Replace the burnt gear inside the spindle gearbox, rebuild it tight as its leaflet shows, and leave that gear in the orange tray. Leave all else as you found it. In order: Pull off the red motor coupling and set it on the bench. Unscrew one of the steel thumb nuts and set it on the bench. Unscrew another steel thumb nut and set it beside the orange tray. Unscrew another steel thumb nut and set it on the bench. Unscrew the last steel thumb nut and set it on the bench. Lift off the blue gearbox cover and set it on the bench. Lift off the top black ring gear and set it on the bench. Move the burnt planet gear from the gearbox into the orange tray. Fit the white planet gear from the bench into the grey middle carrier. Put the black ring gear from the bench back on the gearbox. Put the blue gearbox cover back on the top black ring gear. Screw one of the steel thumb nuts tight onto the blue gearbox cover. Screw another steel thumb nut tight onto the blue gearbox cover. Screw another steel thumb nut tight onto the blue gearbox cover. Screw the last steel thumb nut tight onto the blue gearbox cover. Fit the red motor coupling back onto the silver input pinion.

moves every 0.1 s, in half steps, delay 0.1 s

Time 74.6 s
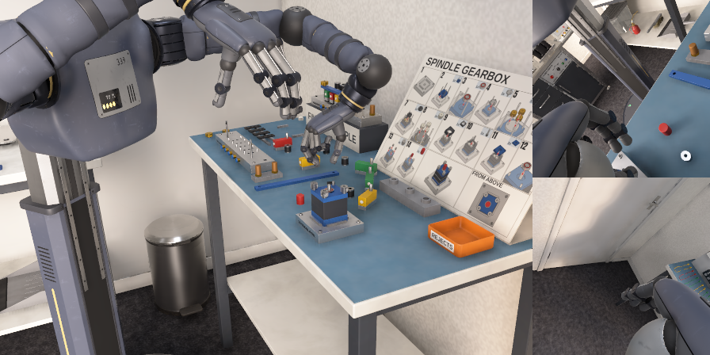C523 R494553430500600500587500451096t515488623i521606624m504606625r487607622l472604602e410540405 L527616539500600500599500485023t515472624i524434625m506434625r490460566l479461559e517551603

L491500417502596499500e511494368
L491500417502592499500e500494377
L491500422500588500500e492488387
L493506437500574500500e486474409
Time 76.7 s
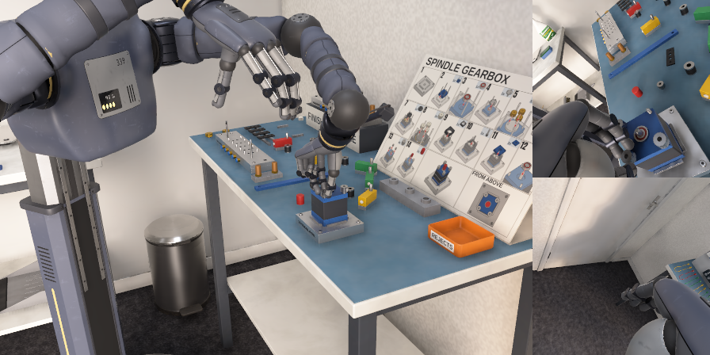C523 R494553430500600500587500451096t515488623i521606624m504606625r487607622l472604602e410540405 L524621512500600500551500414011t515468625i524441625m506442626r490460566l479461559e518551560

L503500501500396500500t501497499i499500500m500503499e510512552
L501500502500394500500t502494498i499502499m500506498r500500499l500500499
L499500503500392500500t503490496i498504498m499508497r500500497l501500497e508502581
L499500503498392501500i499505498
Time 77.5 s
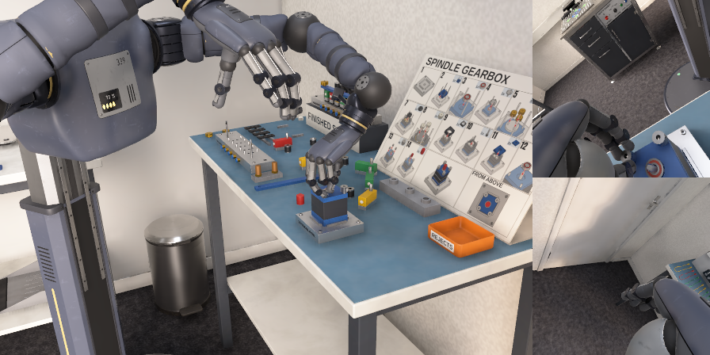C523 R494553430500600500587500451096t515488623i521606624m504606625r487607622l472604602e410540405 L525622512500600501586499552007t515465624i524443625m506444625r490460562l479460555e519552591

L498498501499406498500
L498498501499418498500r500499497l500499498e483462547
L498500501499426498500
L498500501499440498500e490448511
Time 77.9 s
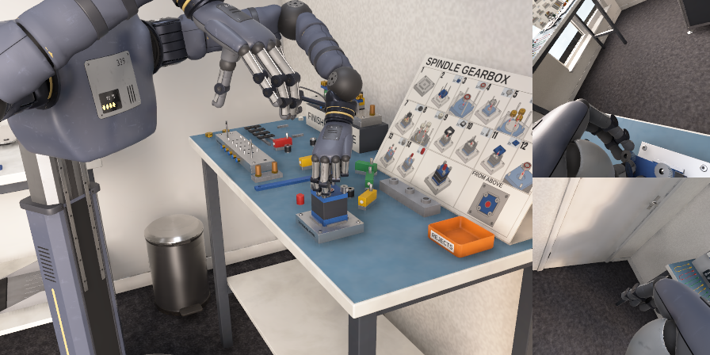C523 R494553431500600500587500451096t515488623i521606624m504606625r487607622l472604602e410540405 L525622512499600501529499596007t515465624i524442625m506444625r490460558l479460553e516546606

L498498501499450498500t501491497r499499499l500499499
L498500501500454500500t501492497m500505498e495458491
L497500499500456500500t501493498r500499499e497488499
L496500500500452500500t501494498i499503499m500504499r500499499
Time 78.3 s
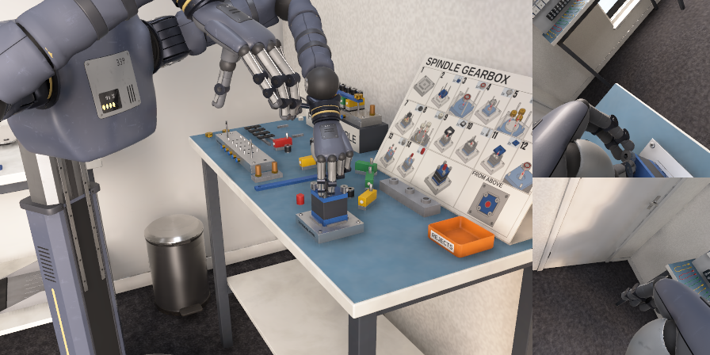C523 R494553430500600500587500451096t515488623i521606624m504606625r487607622l472604602e410540405 L525622512500600501488499599007t515465624i524442625m506444625r490458557l478458551e514535606

L497500502501446502500t501492498
L498500501500442500500t502491498i499504499m500505498
L499500498500440500500t502490497i499505498m500507497
L499500498500426500500
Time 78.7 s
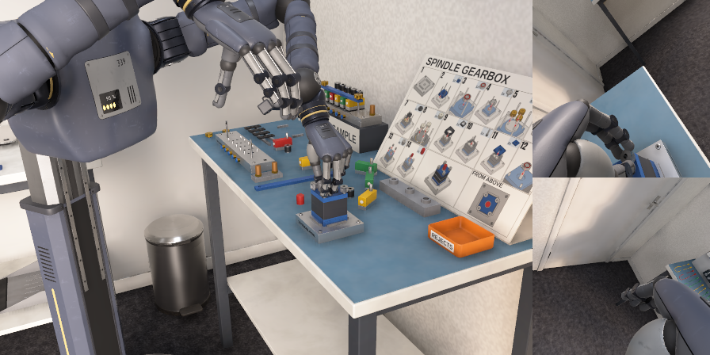C523 R494553430500600500587500451096t515488623i521606624m504606625r487607622l472604602e410540405 L524622512500600500451500587007t514465624i524442625m506443626r490458556l478458551e514539607

L499500498502408499500e521518444
L499500498502398499500
L499500498502392499500e520512400
L499500498503390501500
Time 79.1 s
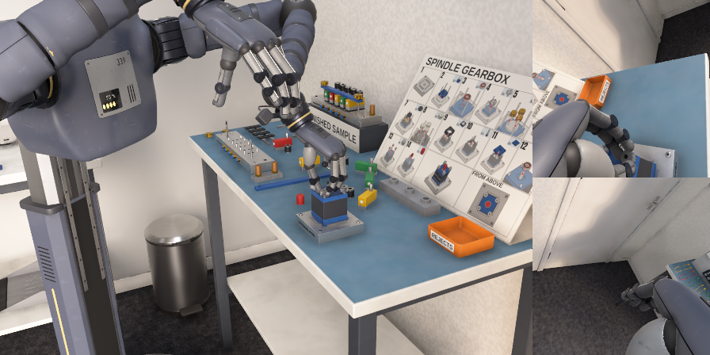C523 R494553431500600500587500451096t515488623i521606624m504606625r487607622l472604602e410540405 L524622512500600500408500540007t514465624i524443625m507444625r490458556l478458551e518544597

L499500498503392501500e508518398
L499500498503414501500
L499498498503442501500
L497498499503470501500
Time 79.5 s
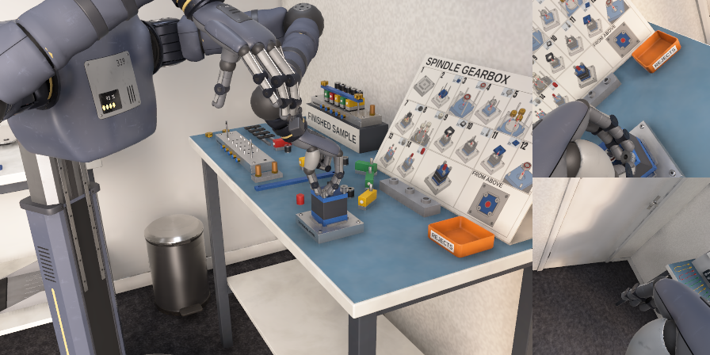C523 R494553430500600500587500451096t515488623i521606624m504606625r487607622l472604602e410540405 L524622512500600500406500466007t514466624i524443624m507444625r490458556l478458551e520547577

L498498501500488500500
hold
L499500498501500502500
L499500498
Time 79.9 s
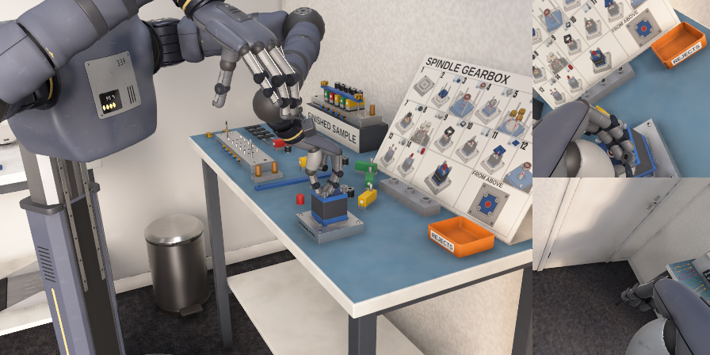C523 R494553430500600500587500451096t515488623i521606624m504606625r487607622l472604602e410540405 L524621512500600499412500453007t514466624i524443625m507444626r490458556l478458551e520549575

Lt502490497i499503499m499505498
L499498498500502500500t501496499i500501500m500502499
L499496498500504500500t500501500i500499500m500499500
L500494500500514500500t500502500i500499500m500498500
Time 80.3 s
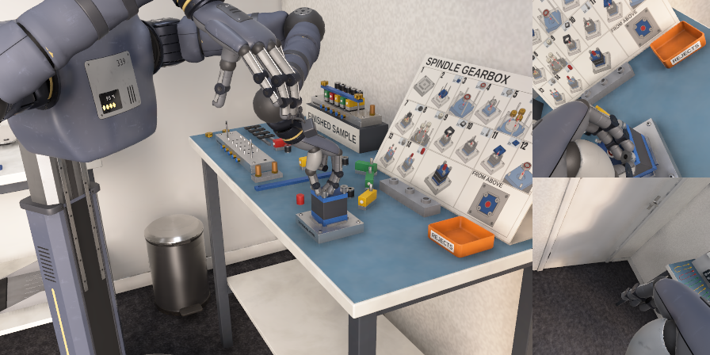C523 R494553430500600500587500451096t515488623i521606624m504606625r487607622l472604602e410540405 L524621512500600500411500454007t514466624i524443625m506444626r490458556l478458551e520549574

L500494500500528500500t500503500i500498500m500498500
L500496500500556500500t500503500i500497500m500498500e499482542
L498498501500586500500t500501500i500499500
L499498503500604500500m500499499e491482591
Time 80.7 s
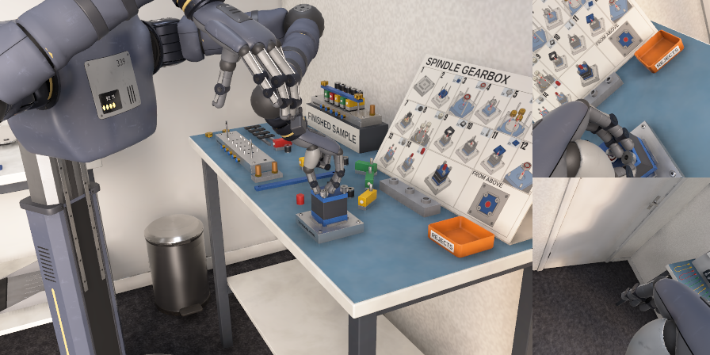C523 R494553430500600500587500451096t515488623i521606624m504606625r487607622l472604602e410540405 L524621512500600500403500477013t514469624i524440625m506440626r490458556l478458551e520547580

L499500503498608501500m500499499r500500501
L499500503498606501500i500499500m500497500r500500503l500502502e480488600
L499500503498604501500t501500500i500498500r500501503l501502503
L500498500498592501500r500503504l501502506e480474553
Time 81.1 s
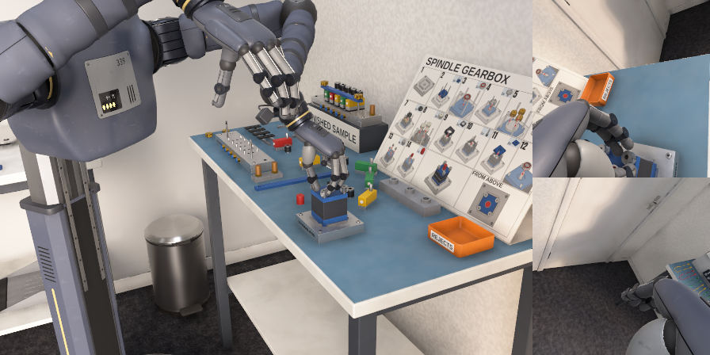C523 R494553431500600500587500451096t515488623i521606624m504606625r487607622l472604602e410540405 L524621512500600501415499553014t514469624i524440625m506439625r490458557l478459552e517543600

L500500500498572501500i500498500r500502506
L500500500498558501500e491468505
L501500502498554501500r500499503l500500502
L503498501498552501500r500500502l500500502e497484499
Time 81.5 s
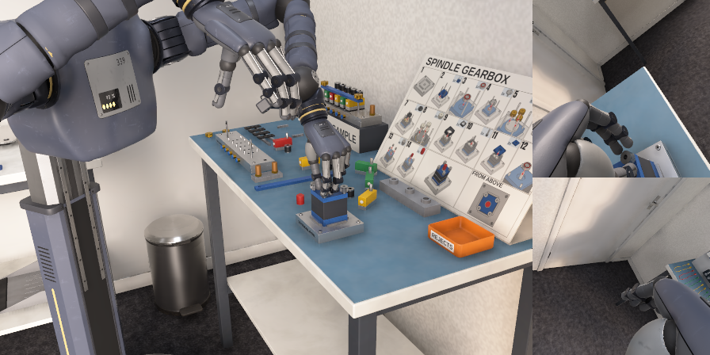C523 R494553430500600500587500451096t515488623i521606624m504606625r487607622l472604602e410540405 L524621512500600501460499592016t515469624i524437625m506437626r490460564l479461558e514537607

L504498500500548500500e502516503
L503500501500546500500r500500501
L500500500500548500500
L500500500500552500500
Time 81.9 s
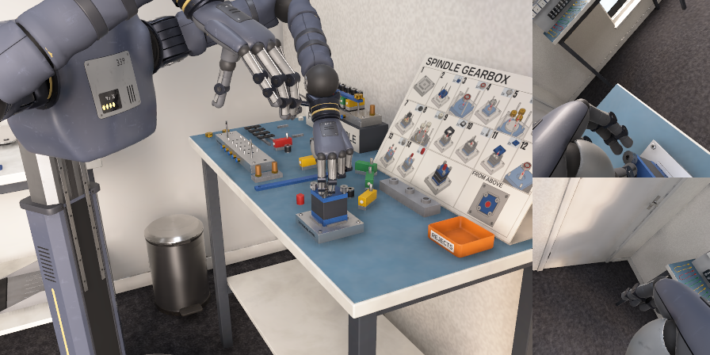C523 R494553430500600500587500451096t515488623i521606624m504606625r487607622l472604602e410540405 L524620512500600501496499600016t515469624i524437625m506437626r490460566l479461559e514538607

L498500501500564500500
L500500500498574501500e513542471
L500500500498584501500
L499500498500598500500e520528428
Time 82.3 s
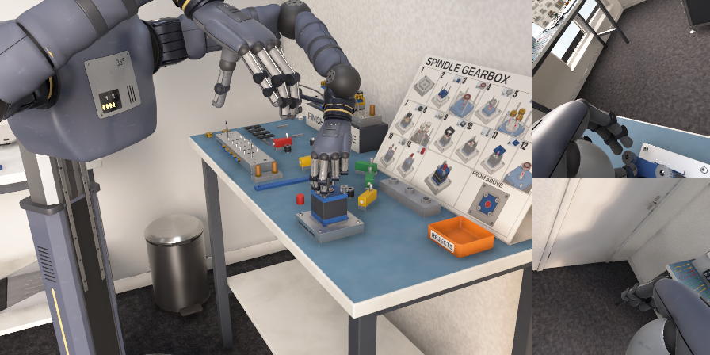C523 R494553431500600500587500451096t515488623i521606624m504606625r487607622l472604602e410540405 L524620513500600501542499591016t515469624i524437625m506437626r490460566l479461560e516548605

L499502498500606500500e519518410
L501500497500608500500
L501500497500608500500e509506397
L500500500500610500500
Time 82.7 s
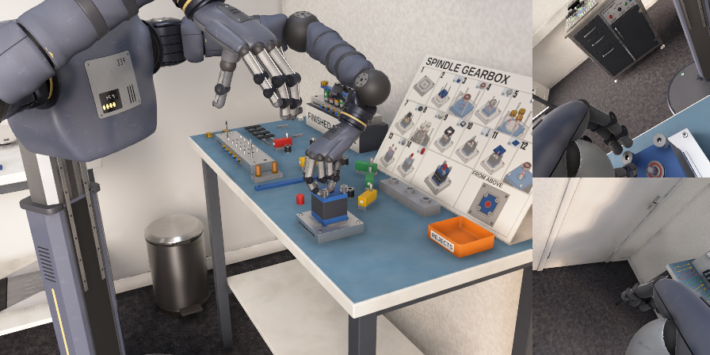C523 R494553430500600500587500451096t515488623i521606624m504606625r487607622l472604602e410540405 L524620512500600500594501535017t515469624i524437625m506437626r490460566l479461560e520553587

L500502500501610497500e497496407
L500502500501608497500
L500502500502608496500e490488432
L500504500502608496500
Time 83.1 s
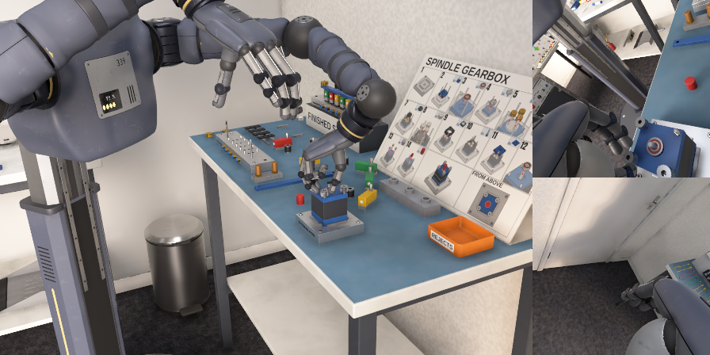C523 R494553430500600500587500451096t515488623i521606624m504606625r487607622l472604602e410540405 L524620512499600499589501455017t515469624i524437625m506437626r490460566l479461560e519553568

L502502499501596497500e492484463
L503504501501568497500
L503504501501538497500
L501502502502514499500
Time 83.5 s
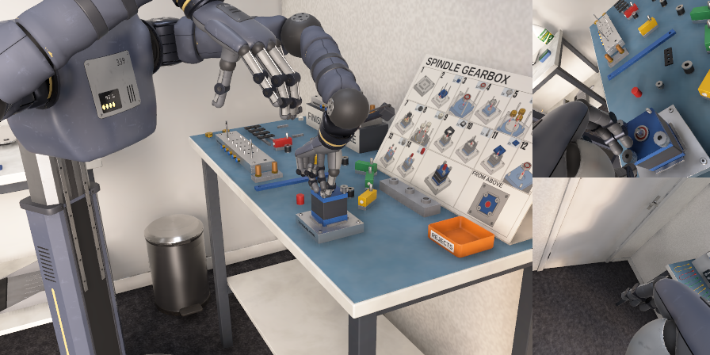C523 R494553430500600500587500451096t515488623i521606624m504606625r487607622l472604602e410540405 L524621512499600500541500409017t515469624i524437625m506437626r490460566l479461560e518550560

hold
hold
hold
Lt500496500i500504500m500506499
L500500500499496498500
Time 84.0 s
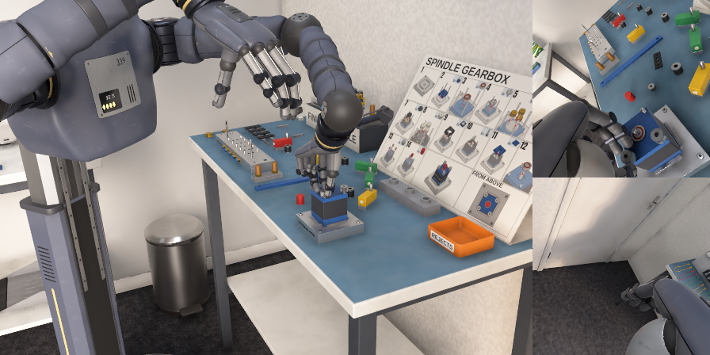C523 R494553430500600500587500451096t515488623i521606624m504606625r487607622l472604602e410540405 L524622512499600501535501406017t515469624i524437625m506437626r490460566l479461560e518550559

L500500500500486500500m500505500
L501500502500470500500t500501500i500504500e501504506
L501500502500438500500m500499500
L501500502500408500500t500497499i499500500m500502499e508514530
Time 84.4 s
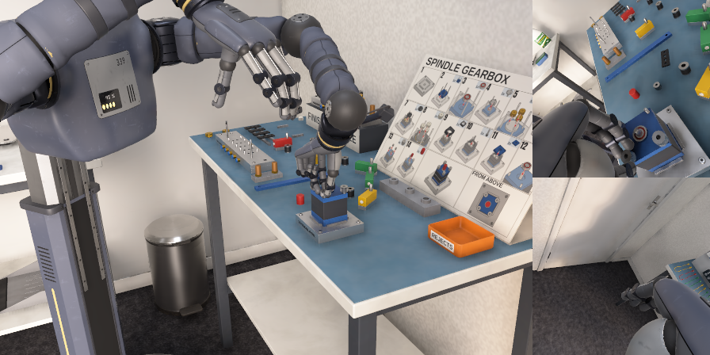C523 R494553430500600500587500451096t515488623i521606624m504606625r487607622l472604602e410540405 L524621512500600500546500411010t515467624i524441625m506442626r490460566l479461560e518551560

L501500502500394500500t501492498i499501499m500504498r500500499l500500499
L500500500500392500500t502488497i499503499m500506498r500500497l501500497e510510561
L501500502500392500500i499504498m499507497
L499500503499392498500t502490497i499505498r500500497l501500497e505500592
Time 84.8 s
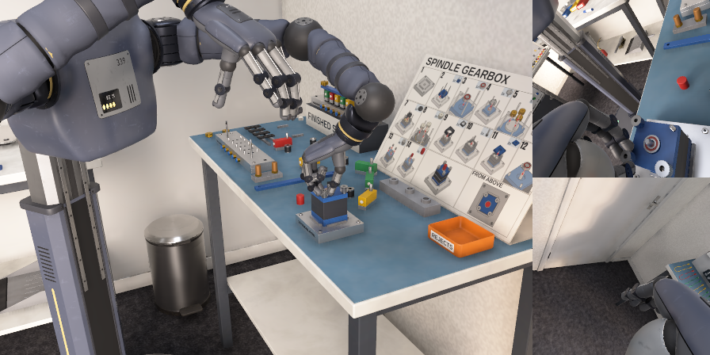C523 R494553430500600500587500451096t515488623i521606624m504606625r487607622l472604602e410540405 L525622512500600501594500467008t514465624i524442625m507443625r490460565l479461558e520554569

L499500503497390499500r500500497
Re500500500 L499498503497390499500m500505498r500500497l500500498e493490604
L498500501500392500500r500500497l500500498
L498500501500394500500e481478590
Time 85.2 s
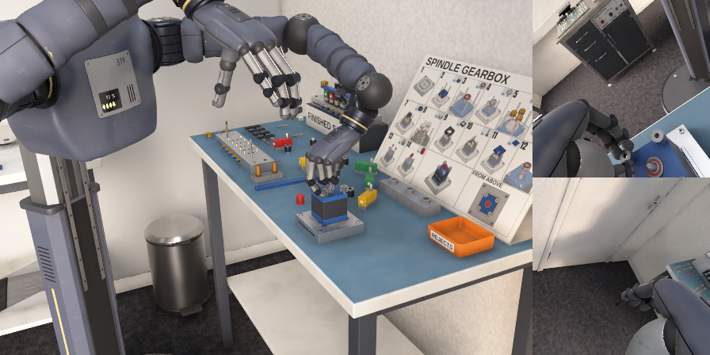C523 R494553431500600500587500451096t515488623i521606624m504606625r487607622l472604602e410540405 L525622512500600501588499548007t514464624i524442625m506443625r490460561l479461555e520553590

L498498501497404499500r500499497l500499498
L498500501499414498500
L497500499499424498500e487450529
L497498499499440498500r499499499l500499499e491438508
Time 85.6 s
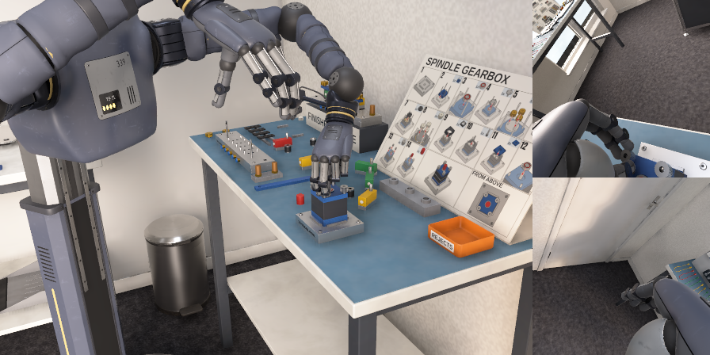C523 R494553431500600500587500451096t515488623i521606624m504606625r487607622l472604602e410541405 L525622512500600501532499595007t514464624i524442625m506443625r490459558l479460553e516548606

L497500499500450500500
L497500499500454500500e494460494
L498498501500456500500t502491498i499504499r500499499l500499499e496482500
L497500499500452500500t502490497e500512507
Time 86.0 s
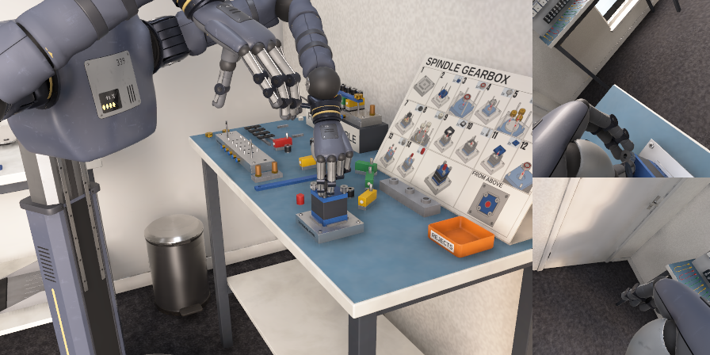C523 R494553430500600500587500451096t515488623i521606624m504606625r487607622l472604602e410540405 L524622512500600501491499600007t514465624i524442625m506443625r490459557l478459552e514536606

L497500499500444500500r500498499
L498500501500440500500
L497500499500438500500
L499500498502422499500
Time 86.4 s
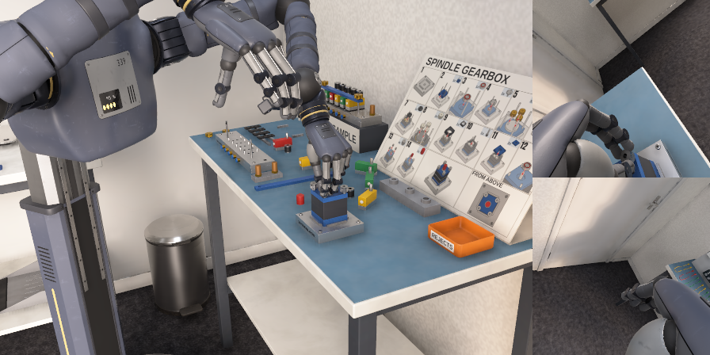C523 R494553431500600500587500451096t515488623i521606624m504606625r487607622l472604602e410540405 L524621513500600500453500588007t514464624i524442625m506443625r490457556l478458551e514540608

L499500498502404499500e521518441
L499500498502394499500
L501500497502390499500e521516402
L502500499502390499500e515512394
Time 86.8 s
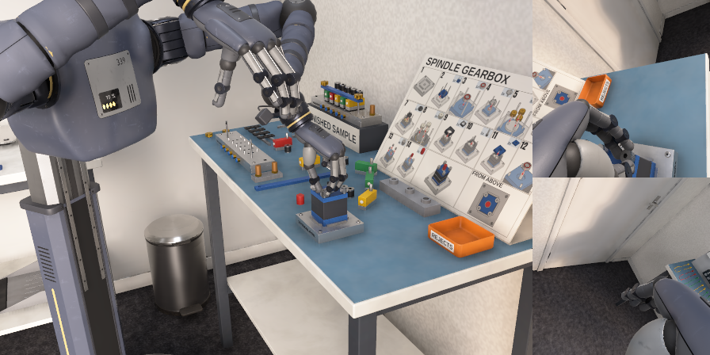C523 R494553431500600500587500451096t515488623i521606624m504606625r487607622l472604602e410540405 L524621512499600500408500539007t514464624i524442625m506443625r490457556l478458551e518545597

L500500500503392501500
L500500500503414501500
L500500500503444501500
L500500500503472501500
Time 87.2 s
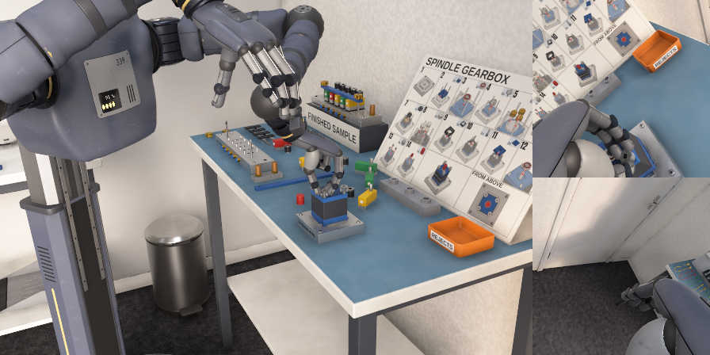C523 R494553430500600500587500451096t515488623i521606624m504606625r487607622l472604602e410540405 L524621512500600499406499465007t514465624i523443625m506443625r490457556l478458551e520549578

L500500500503490501500
hold
hold
L500498500500502500500t502494498i500502499m500503499
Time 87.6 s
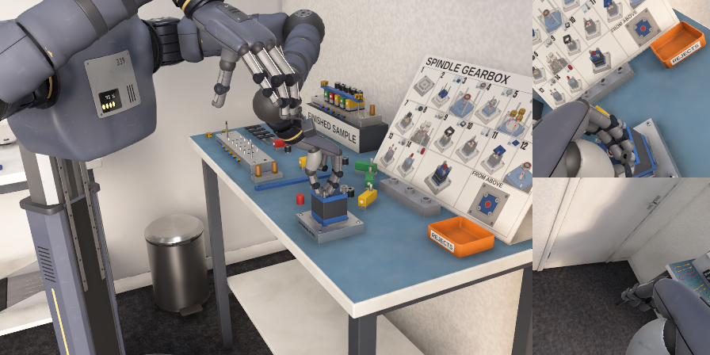C523 R494553430500600500587500451096t515488623i521606624m504606625r487607622l472604602e410540405 L524621512500600500412500453007t514465624i523443625m506443625r490457556l478458551e520550575

L500496500500506500500t500499500i500501500m500501500
L500494500500518500500t500501500i500499500m500499500
L500494500500534500500t500502500i500497500m500497500e500482523
L500494500500566500500t500503500i500497500
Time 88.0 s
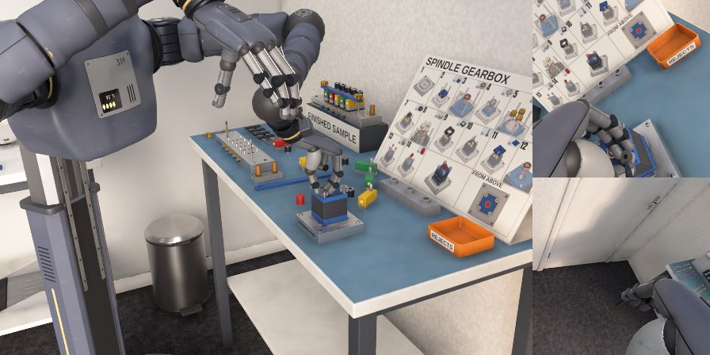C523 R494553430500600500587500451096t515488623i521606624m504606625r487607622l472604602e410540405 L524621512500600500409500460009t513466624i524442625m506442626r490457556l478458551e520550576

L499498503500594500500e496482584
L498500504498606501500t500501500m500498500
L499500503498608501500t501500500i500499500m500497500r500501502l500500503e482484601
L499500503500606500500t501500500r500502506l501502505
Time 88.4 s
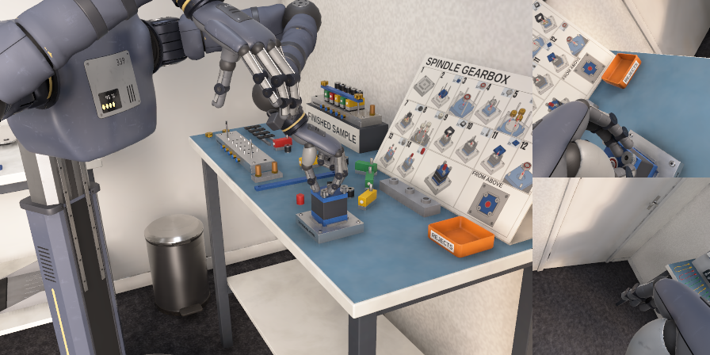C523 R494553430500600500587500451096t515488623i521606624m504606625r487607622l472604602e410540405 L524620512500600500402500522015t513469624i524439625m506439626r490457556l478458551e519546592

L498500501498602501500i500499500r500501504l501503504
L500500500498586501500r500502506l501502504e481474543
L501500502498568501500r500501505l500501504
L501498502498558501500l500500503
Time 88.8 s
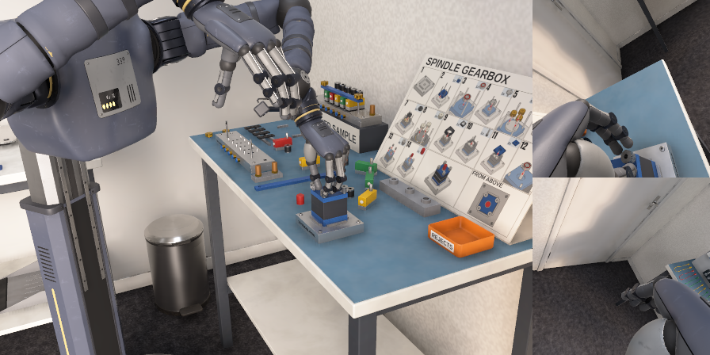C523 R494553431500600500587500451096t515488623i521606624m504606625r487607622l472604602e410540405 L524621512500600501443499582016t514469624i524438625m506437626r490459561l479461556e515541607

L501500502498554501500r500500502
L503500501498550501500
L503500498500548500500e503512501
L502500499500548500500
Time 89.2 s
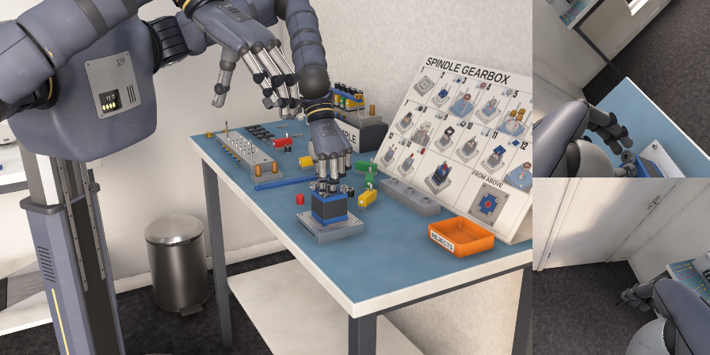C523 R494553430500600500587500451096t515488623i521606624m504606625r487607622l472604602e410540405 L524620513500600500482500598016t514469624i524438625m506437626r490460566l478461559e514536607

L498500501500548500500
L501500502500556500500
L500500500500568500500
L499500498498578501500
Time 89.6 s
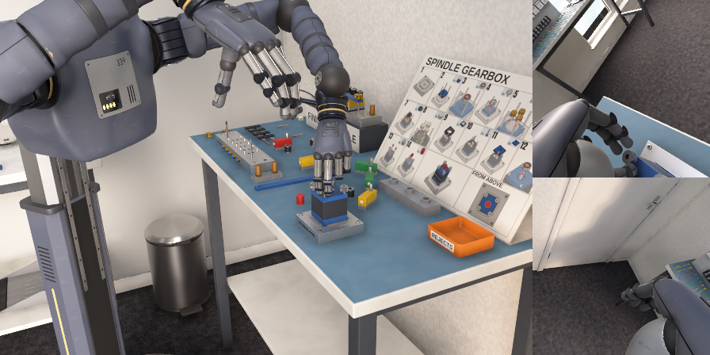C523 R494553431500600500587500451096t515488623i521606624m504606625r487607622l472604602e410540405 L525620513500600501520499598016t514469624i524438625m506437626r490460566l478461559e515544607

L499500498498590501500e518528443
L499500498500602500500
L501500497500608500500e518514404
L502502499500608500500
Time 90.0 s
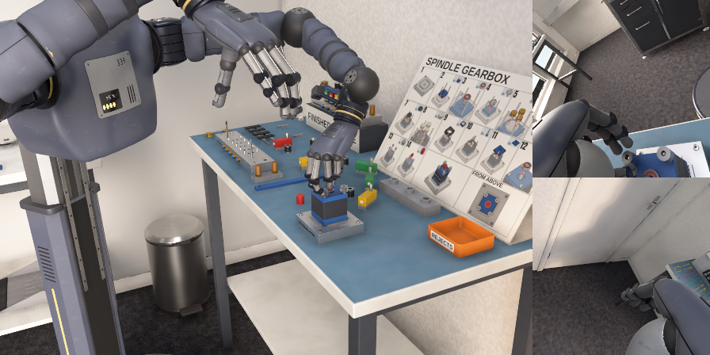C523 R494553431500600500587500451096t515488623i521606624m504606625r487607622l472604602e410540405 L524620512500600500577500564016t514469624i524438625m506437626r490460566l478461559e519552596

L500500500502608499500
L500500500502610499500e500496401
L500500500501610497500
L502502499501608497500
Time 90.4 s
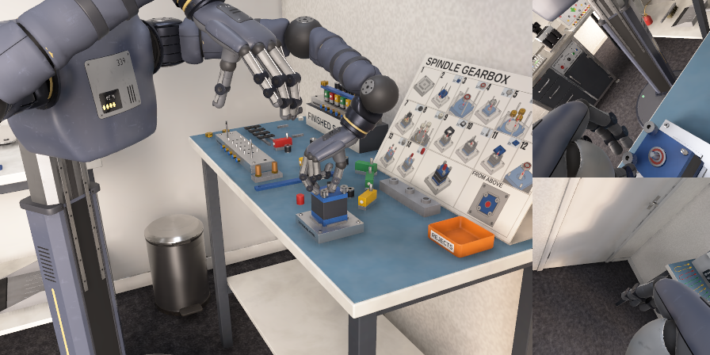C523 R494553430500600500587500451096t515488623i521606624m504606625r487607622l472604602e410540405 L524620512499600499599501486016t514469624i524438625m506437626r490460566l478461559e520554575

L500504500501608497500e490486436
L500504500501606497500
L503502501502584496500
L503504501502556496500
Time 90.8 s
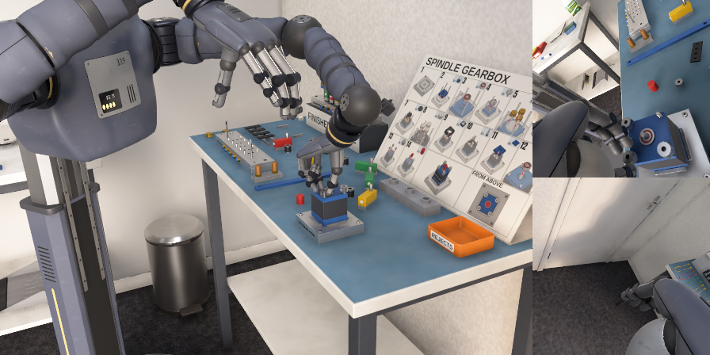C523 R494553430500600500587500451096t515488623i521606624m504606625r487607622l472604602e410540405 L524621512498600499558500418016t514469624i524438625m506437626r490460566l478461559e518551561

L501502502501528497500
hold
L503500501500502500500
hold
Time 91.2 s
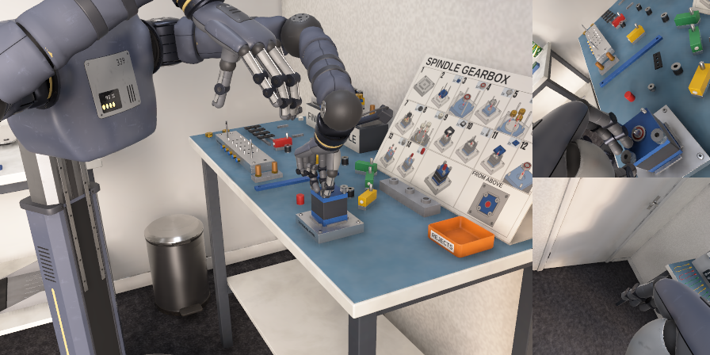C523 R494553430500600500587500451096t515488623i521606624m504606625r487607622l472604602e410540405 L524621512500600500535500406016t514469624i524438625m506437626r490460566l478461559e518551560

hold
L497500499500496500500t501498500i500502500m500503499
L498500501500494500500t501496500i500504500m500506499e500494496
L500500500500486500500i500504500m500505500
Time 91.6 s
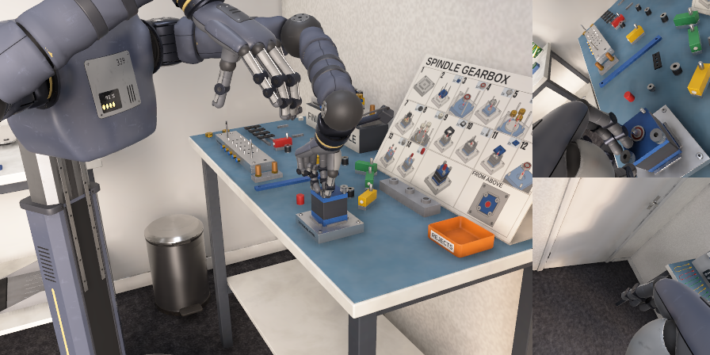C523 R494553430500600500587500451096t515488623i521606624m504606625r487607622l472604602e410540405 L524621512499600500535500406015t514468624i524438625m506438625r490460566l478461559e518551560

L500500500500472500500t500501500i500504500m500504500
L501500502499438498500m500505500
L501500502499406498500t500499500i499500500m501500500e509516532
L501500502500394500500t501494499i499502499m500502499
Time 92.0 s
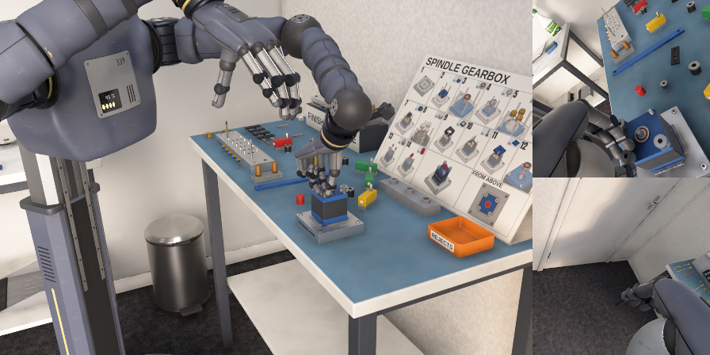C523 R494553430500600500587500451096t515488623i521606624m504606625r487607622l472604602e410540405 L524621512500600500558500419010t515468624i524442626m506443626r490460566l478461559e518552561

L503500501500392500500t501490498i499504499m500504498r500500497l501500498e510510561
L500500500500392500500t502488497i499506498m499506497
L500500500500392500500t502490497m499507497r500500497l501500497e505502588
L499500503498392501500r500500497
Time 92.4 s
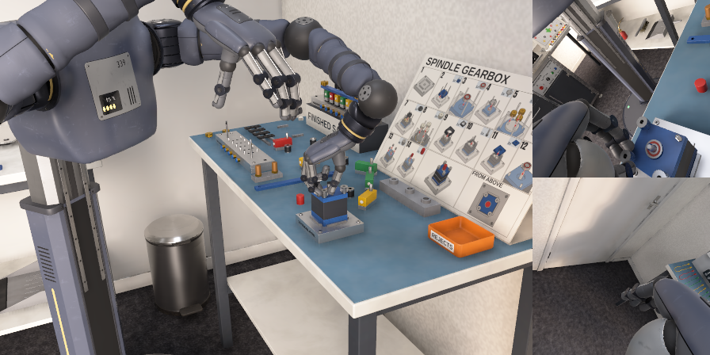C523 R494553430500600500587500451096t515488623i521606624m504606625r487607622l472604602e410541405 L524621512500600501599500487008t515465624i524442626m506443625r490460564l479461558e520554574

L499500503497390499500t501490497m500505498l501500498e493492606
L499500503499390498500r500500497l500500498
L498500501499394498500e481478590
L498500501497404499500r500499497l500500498
